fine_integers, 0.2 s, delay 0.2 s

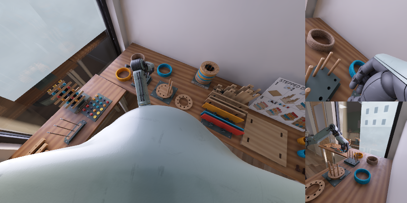R 667 107 1013, 1 -1 -100, 94 -35 2, 16, tips 19 39 149, 31 74 150, 8 74 150, -13 48 80. Base. Head 5 64. Camera 91 6 1712, 43 4 -90, 9 -100 0
66737,10689,101314,25629,17877,52,1586,1924,3880,14866,3060,7389,15020,822,7362,14957,-1323,4824,7953,0,0,0,942,11189

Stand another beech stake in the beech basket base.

66551,19154,100516,23459,20724,249,1631,1931,3899,14868,3058,7393,15018,819,7310,14956,-1321,4828,7879,4,0,2,942,11189
